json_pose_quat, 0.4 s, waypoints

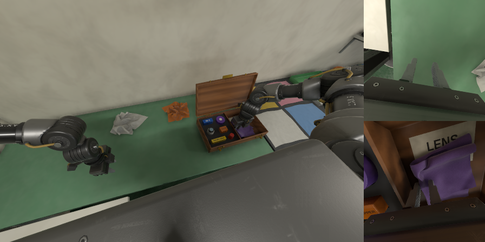R 405 -480 30, 0 0 -100, -1 -100 0, 20. L 358 251 112, 0 -1 -100, 99 -10 0, 36. Base. Camera 119 -21 709, 54 -17 -83, -29 -96 0
{"right": {"position": [0.405, -0.480, 0.030], "rotation": [0.000, 1.000, -0.006, 0.001], "gripper": 0.020}, "left": {"position": [0.358, 0.251, 0.112], "rotation": [0.002, 0.742, 0.671, -0.002], "gripper": 0.036}, "base": [0.000, 0.000, 0.000]}

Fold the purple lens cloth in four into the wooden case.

{"right": {"position": [0.405, -0.480, 0.037]}}
